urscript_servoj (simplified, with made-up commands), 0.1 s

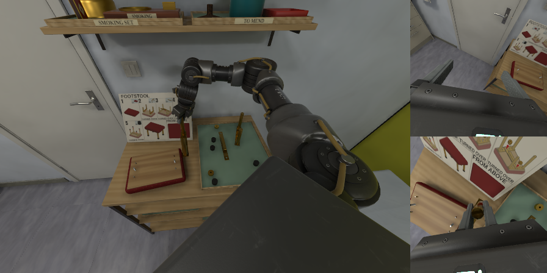R joints 93 46 -92 93 -73 -10 -56, 626 -330 1024, 35 7 -93, 21 -98 1, 21. L joints 2 108 26 138 -55 -7 -47, 473 393 1267, 79 -17 -59, -27 -96 -9, 110. Torso joints 793. Base. Head -41 46. Camera 111 -53 1489, 52 -45 -72, -66 -76 0
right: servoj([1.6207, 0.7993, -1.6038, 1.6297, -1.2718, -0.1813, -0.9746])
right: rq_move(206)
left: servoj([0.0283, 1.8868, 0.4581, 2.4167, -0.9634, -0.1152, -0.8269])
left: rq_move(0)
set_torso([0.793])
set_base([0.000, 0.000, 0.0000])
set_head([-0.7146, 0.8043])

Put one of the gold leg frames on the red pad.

right: servoj([1.6581, 0.6699, -1.6626, 1.5988, -1.2562, -0.1654, -0.8834])
right: rq_move(253)
left: servoj([0.0299, 1.8845, 0.4575, 2.4174, -0.9647, -0.1148, -0.8279])
set_torso([0.791])
set_base([0.000, 0.000, -0.0001])
set_head([-0.7135, 0.8038])
